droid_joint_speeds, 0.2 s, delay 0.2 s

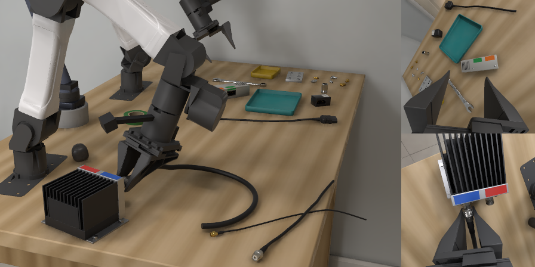R joints -5 16 109 74 101 -75, 293 -393 52, -33 -16 -93, -90 34 26, 20. L joints -38 -24 137 45 59 77, 316 343 121, 58 -20 -79, -79 -38 -48, 75. Camera 637 -1279 510, -21 91 -36, 97 23 1

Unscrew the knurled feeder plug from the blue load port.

[0.00, -0.01, 0.01, -0.04, 0.01, 0.00, 0.52, 0.00, 0.00, 0.00, 0.00, 0.00, 0.00, 0.00]
